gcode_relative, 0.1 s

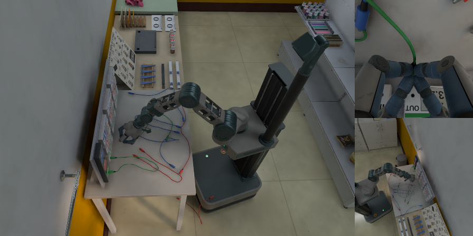R 718 -131 857, 57 -10 -81, 69 60 41, 6, tips 0 -15 154, 14 0 154, 0 9 152, -10 0 152. Base. Camera 750 764 2189, -23 -57 -79, -94 33 4

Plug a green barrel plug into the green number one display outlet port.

G91 G1 X5.1 Y-0.1 Z7.5 A0.0 B-0.5 C0.0 S0.0
